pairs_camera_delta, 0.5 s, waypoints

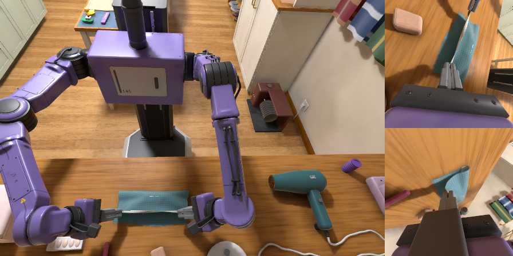R -234 261 636, 52 21 83, -1 -97 25, 2. L -28 266 650, -67 30 67, -21 -95 22, 2. Base. Camera 740, 6 -57 -82

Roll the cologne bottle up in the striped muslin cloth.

R: position x=-3 y=-2 z=+38 rotation rx=+6.8 ry=-0.2 rz=+0.7 grip=+1 | L: position x=-3 y=-3 z=+37 rotation rx=+6.4 ry=-1.3 rz=+1.4 grip=-1 | base forward=+0 left=+0 turn_left=+0.0
